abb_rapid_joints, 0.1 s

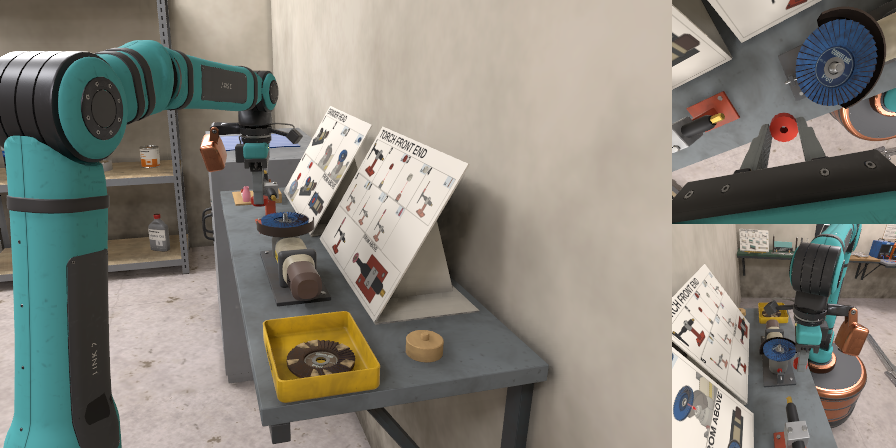R joints -66 4 93 0 82 -109, 320 588 128, 0 0 -100, -8 -100 0, 35. Camera 316 -581 445, 14 94 -31, 99 -15 0
MoveAbsJ [-66.3,4.3,93.1,-0.2,82.4,-109.0], vmax, fine, tool0;
g_MoveTo 35.5;

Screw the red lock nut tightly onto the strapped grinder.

MoveAbsJ [-63.1,1.6,94.1,-0.1,84.1,-140.5], vmax, fine, tool0;
g_MoveTo 25.4;
